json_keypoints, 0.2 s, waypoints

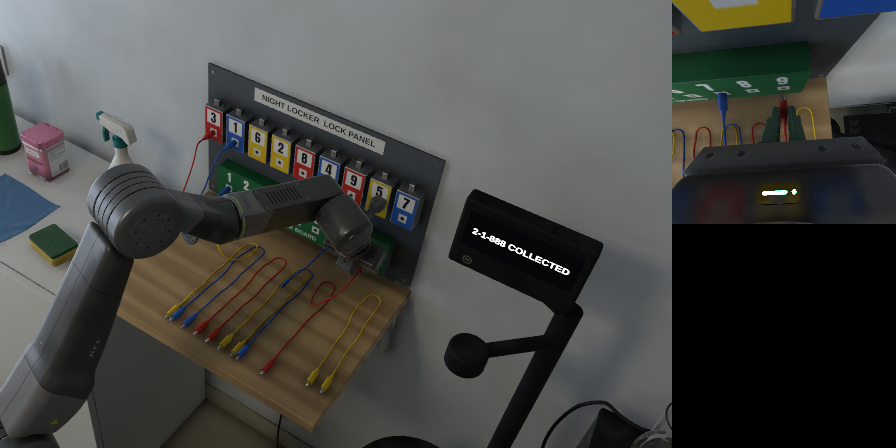R 536 -498 943, 48 -21 -85, -40 -92 0, 10. Base. Camera -433 -445 1858, 76 1 -65, 12 -99 12
{"arm": {"points": [478.0, -472.3, 1045.3, 542.1, -484.1, 943.4, 530.0, -511.8, 943.5]}, "base": [0.0, 0.0, 0.000]}

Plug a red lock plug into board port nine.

{"arm": {"points": [477.9, -473.1, 1045.1, 540.0, -489.2, 943.2, 532.0, -507.5, 943.2]}}
